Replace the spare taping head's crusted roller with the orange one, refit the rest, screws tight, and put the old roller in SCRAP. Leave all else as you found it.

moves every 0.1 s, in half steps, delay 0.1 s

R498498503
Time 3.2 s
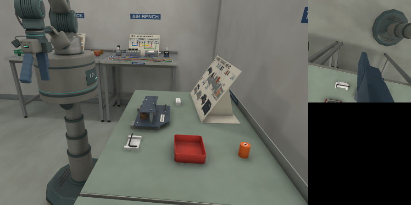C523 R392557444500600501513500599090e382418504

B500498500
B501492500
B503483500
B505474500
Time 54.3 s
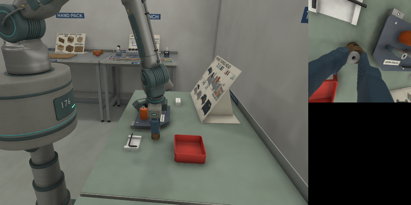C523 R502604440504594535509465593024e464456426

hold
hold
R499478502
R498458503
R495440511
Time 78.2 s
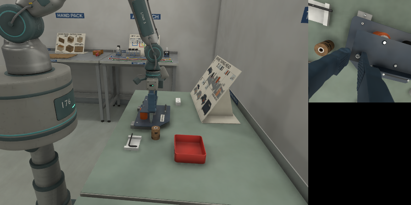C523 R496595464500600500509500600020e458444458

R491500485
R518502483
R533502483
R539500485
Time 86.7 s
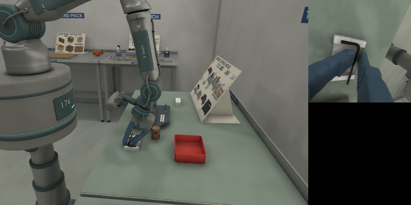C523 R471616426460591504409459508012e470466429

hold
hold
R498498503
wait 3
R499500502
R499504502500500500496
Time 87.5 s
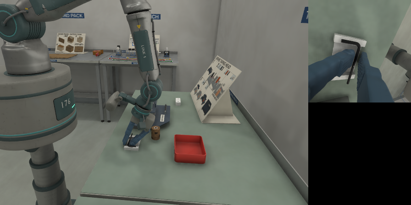C523 R471616426460591504409459508012e470466429

R497504501
R496506499
hold
hold
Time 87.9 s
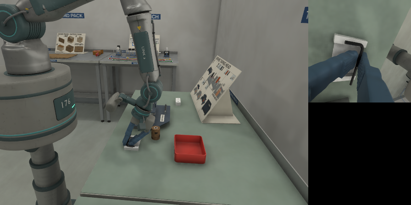C523 R471617426459591504409459508006e470467429

hold
R497502501
hold
hold
R496504499500500500494
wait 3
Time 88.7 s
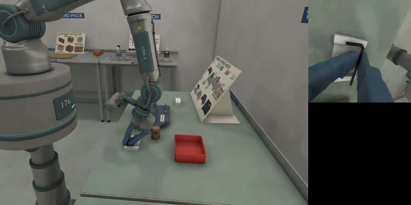C523 R471617426459591504409459509004e470468430

hold
hold
R497480501
R498458503501502498500
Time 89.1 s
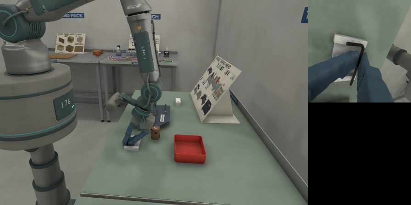C523 R471617426459591504409459508004e470468430

R502452508501520496500
R504460512502540494500
R509464515504556493500
R512460518507566493500
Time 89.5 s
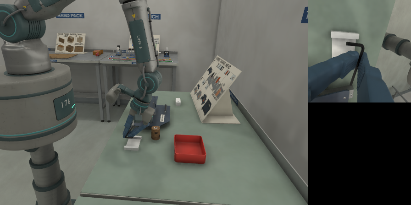C523 R472608428464593512411462526004e466459428

R511458519509570494500
R511456519511570498500
R513456520513568502500
R513456523516568505500
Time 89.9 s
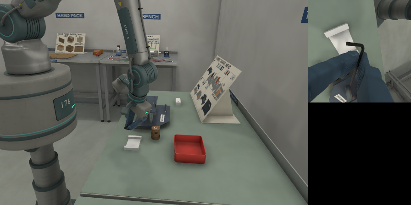C523 R475600432478592532434462565004e460451422

R513456523519568508500
R512456522521566509500
R513456520523566513500
R510456521525564517500
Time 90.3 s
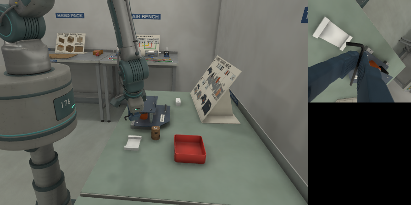C523 R478591437493586551475449582004e454446416

R513456520527562518500
R513458523528560519500
R513462523532558521500
R514466526535556523500
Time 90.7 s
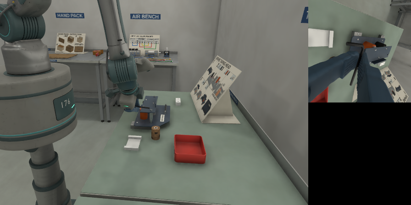C523 R481582441509574567521433571004e450444411

R516470527537552527500
R517474528539550528500
R519478529541548529500
R520482532542546530500
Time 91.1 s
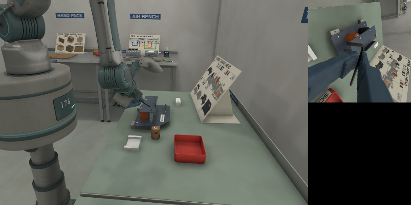C523 R485576447524557578558427536004e450446407

R522486536544542531500
R522492536546538533500
R523496537550536533500
R525498538552534534500
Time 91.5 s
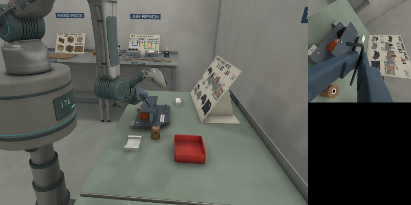C523 R490574454537537585579440491004e455454405

R522500539552530534500
R522502539553526532500
R521502538553522532500
R521500533550518530500
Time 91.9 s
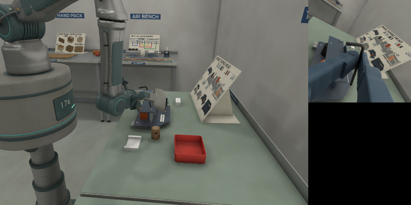C523 R496574462549515586585473456004e463469406

R514498526539512524500
R508498517527506513500
R503498509513504506500
hold
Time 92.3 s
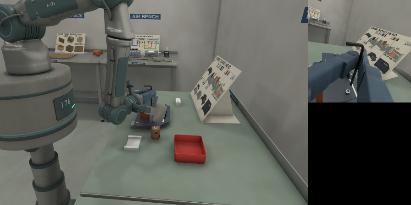C523 R499575466554500584584499446004e468480410

R497498501500500500500
R497498501
R499498502500498500500
R496500502500488500500
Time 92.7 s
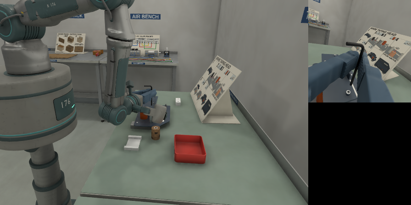C523 R499575466555500584584500445004e468480410

R493502503500476500500
R493504503500464500500
R492504502500456500500
R490504501498454499500
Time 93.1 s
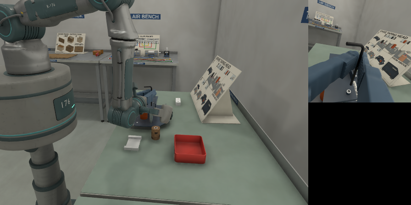C523 R498576467536500593593500464004e468481409

R490504501498458499500
R492502502498468499500
R493502503500478500500
hold
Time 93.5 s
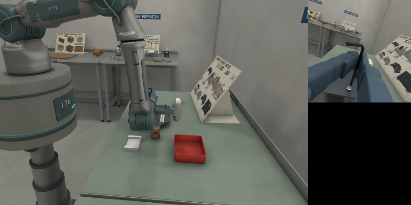C523 R497577466509500600600500491004e469484410

hold
hold
R499506502
R500514500
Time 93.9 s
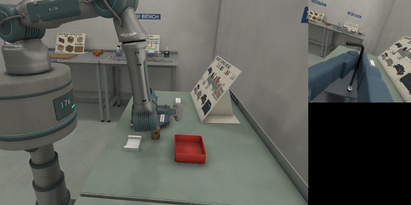C523 R497577466506500600600500494004e470485411

R499512502
R499506504
R498504506
R498504506
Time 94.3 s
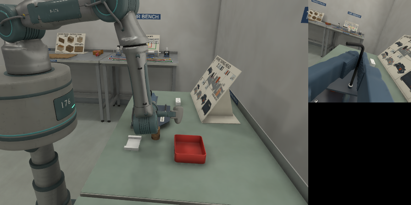C523 R497580467507500600600500493004e470488411

R498502503498496499500
R499504504
R499504504500502500500
R501500503500508500500
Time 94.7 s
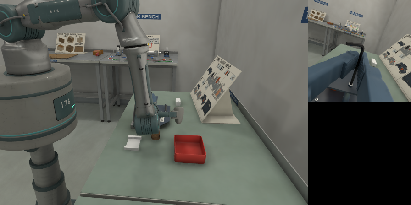C523 R497581467505501600600500495004e471489411

R499500502
R499502502501498498500
hold
hold
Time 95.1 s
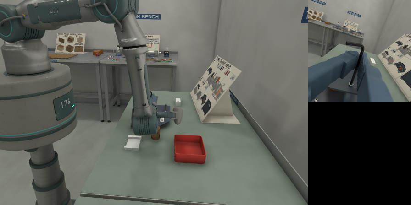C523 R497581467506500600600500494004e471489411

R499502502500500500514
R499502502500500500512
hold
R498502503498500499500
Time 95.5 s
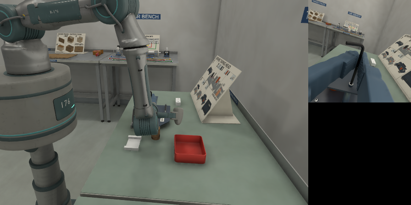C523 R497581467506500600600500494011e471489411

hold
hold
R497496498
R500496486496500495500
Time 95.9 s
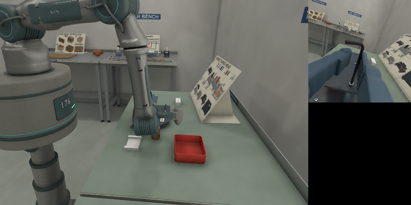C523 R497581467506500600600500494018e471489411

R499498473490500486500
R498498467477498473500
R497498469466496461500
R497496472460490452500
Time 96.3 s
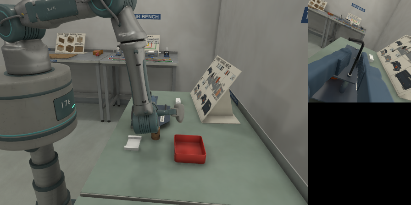C523 R497581461506511599599485495018e469485408

R495494475456486450500
R496488481455482449500
R495482485455480451500
R496476492456474454500
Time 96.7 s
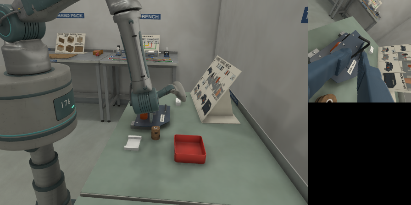C523 R496580456506539592586451516018e464468409

R494472498455472456500
R494470501455468459500
R494468501457464460500
R496468499458460462500
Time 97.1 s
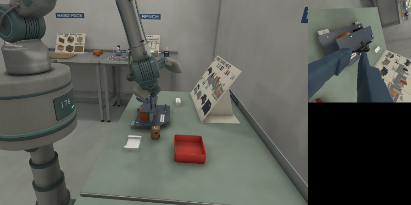C523 R496574455505565576559437550018e456448418

R496468499457460467500
R496472502458456470500
R495474504458454472500
R496480509458452477500
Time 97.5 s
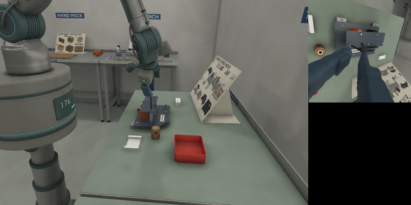C523 R495569455503585553522447582018e447433430

R496484514458450480500
R500490519458448484500
R498494521458448487500
R499498523461450491500
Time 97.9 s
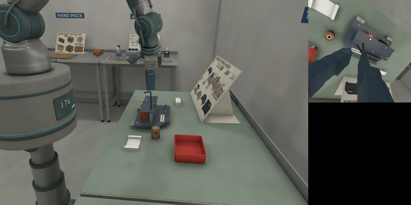C523 R495566458501597525482475595018e441425443

R499500523464452496500
R501500517472464498500
R498500511481476500500
R498498503492488502500
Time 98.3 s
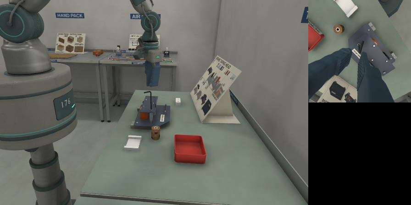C523 R495567462501600502453498588018e440425454

R497498501497496501500
R497498498
hold
hold
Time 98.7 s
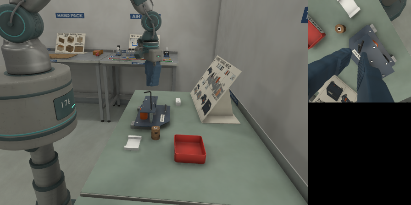C523 R495567463500600499449501586018e440425456

hold
R498498496
hold
R497498498
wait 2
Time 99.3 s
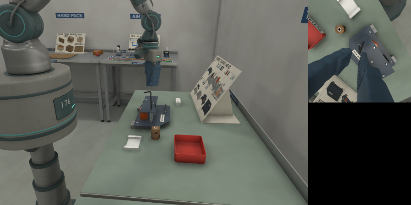C523 R495567462500600499450501586018e440425456

hold
R490522501502502497500
R484546502503504495500
R487550498
R496536495501502498500
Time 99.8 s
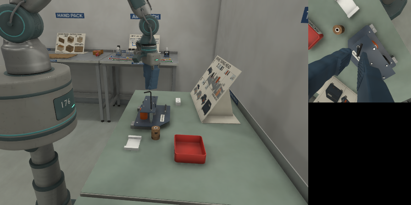C523 R493572462502600501451500587018e442427456

R499518494
hold
R497498498
R497498498500500500482
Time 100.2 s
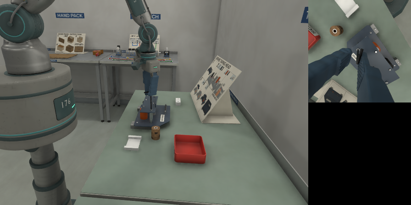C523 R493577462502600501452500588018e445429456

R498498499
hold
hold
hold
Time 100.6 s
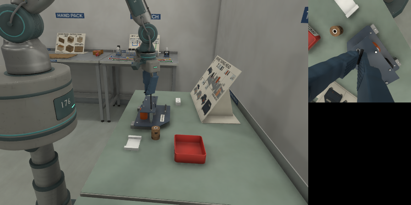C523 R493577462502600501452500588004e445430456

hold
hold
hold
R498498499499500502500
R500500500498504503500
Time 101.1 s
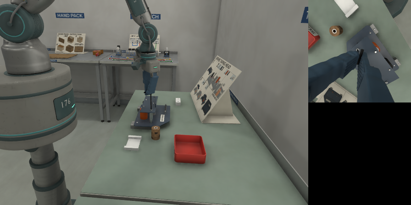C523 R493577462502600501452500587004e445430456

R500500500498526503500
R499500502499550502500
R498500503500562500500
R498502503498564499500
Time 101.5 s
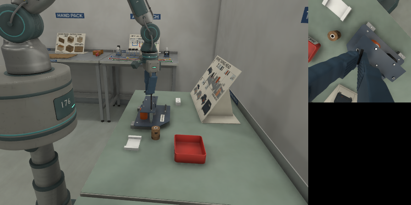C523 R494577463499600500474499597004e446430456

R498500503498564499500
R499500502500564500500
R499500502500566500500
R499502502498562499500
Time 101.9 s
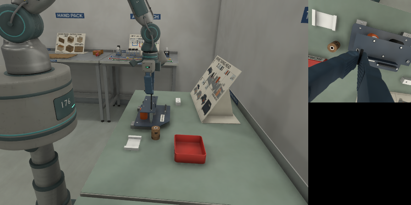C523 R494577463499600501519500598004e446430457

R497502501498540499500
hold
hold
R495500497500486500500
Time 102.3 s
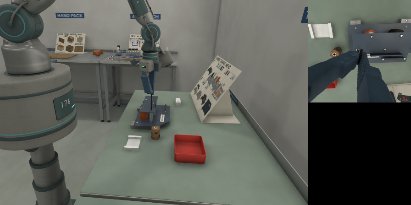C523 R494577464500600500540500592004e446431457

R495498497500470500500
R495488497498472499500
R497474498498478499500
R497462498500468500500
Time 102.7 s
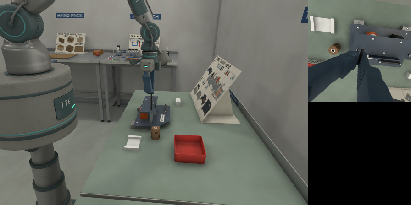C523 R494576464500600500524500597004e446430457

R498460503500452500500
R499466516500440500500
R502476530499434502500
R505488544499432502500
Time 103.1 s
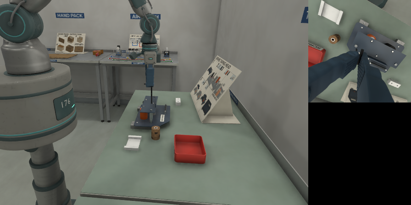C523 R494568466500600500486500599003e441426457

R505496551500430500500
R504498553500430500500
R504496553500430500500
R502496552502430501500
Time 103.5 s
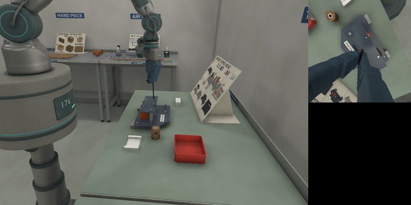C523 R496568477500600499438501579003e440426463

R505498551503430499500
R505498551501430498500
R505498551500430500500
R504496553500430500500
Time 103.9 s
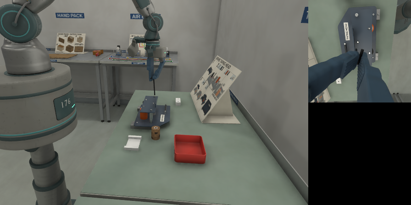C523 R497568488500600500407500536003e441428469

R504496553500432500500
R504498548500434500500
R502498544502438501500
R501496534503452499500
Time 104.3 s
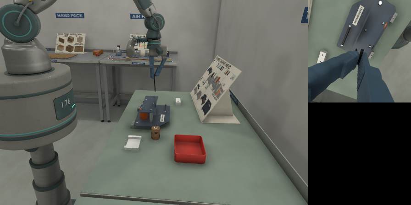C523 R498568499500600499401500486003e441431475

R500496522501468498500
R499498509
R499498502500496500500
hold
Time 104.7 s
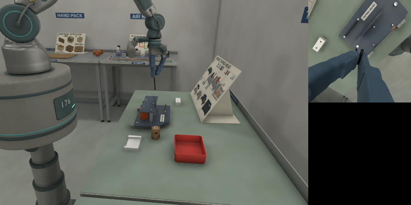C523 R499568504500600500406500467003e441432478

hold
R498504499499490502500
R499512497498480503500
R501518498497474505500
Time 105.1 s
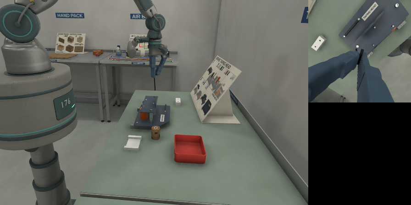C523 R499569504499600499408499462003e442432478

R501520498497472505500
R499520497498478503500
R498514496499488502500
R498506496
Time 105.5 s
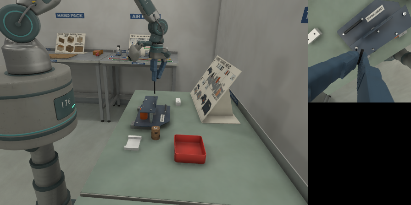C523 R500573504496600497416495447003e445436480

R498500499
hold
hold
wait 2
R498502496499500502500
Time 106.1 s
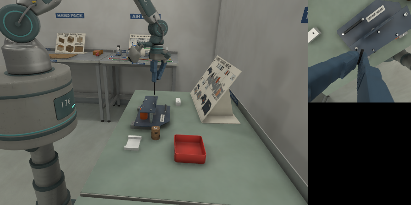C523 R500574504496600497416495446003e446437480

R498506496
R499508497
R498506499
R497504498
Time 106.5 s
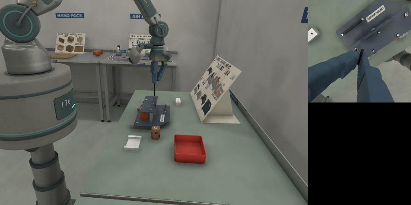C523 R500576504495600496416494446003e447438480

R497504498501502498500
R495504497500514500500
R495504497500526500500
R497504498500532500500
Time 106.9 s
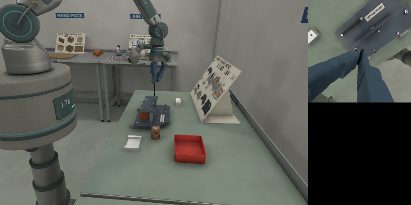C523 R499577504495600497413494452003e447439480

R497500498500532500500
R494500498500532500500
R494500498500530500500
R497500498501520498500
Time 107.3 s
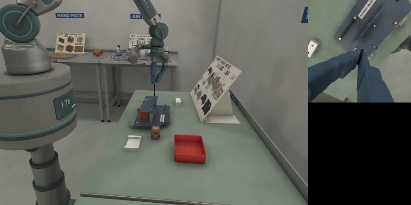C523 R499577504494600498404493473003e448439480

R497500498
hold
hold
R494498498500528500500
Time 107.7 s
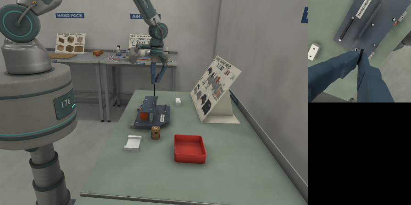C523 R499577504494600499403494479003e448439480

R494498498500552500500
R493498500500562500500
R493498500500564500500
R493498500500564500500
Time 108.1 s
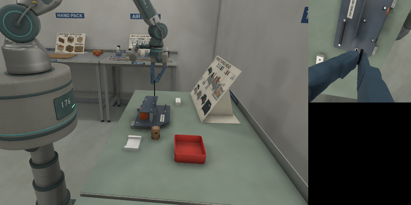C523 R498577504494600500401494514004e447438479

R493498500503560499500
R494498498503538499500
R497498498500516500500
hold
